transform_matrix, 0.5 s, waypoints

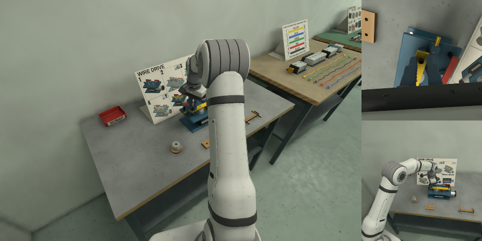R 656 -98 141, 0 0 -100, 76 65 0, 16. Base. Camera 4 130 696, 71 -18 -69, -24 -97 0
matrix: -0.655 0.756 0.001 0.656 0.756 0.655 -0.004 -0.098 -0.004 -0.002 -1.000 0.141; gripper: 0.016
base: 0.000 0.000 0.000

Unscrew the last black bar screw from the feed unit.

matrix: 0.474 0.881 0.005 0.655 0.881 -0.474 -0.005 -0.098 -0.002 0.007 -1.000 0.141
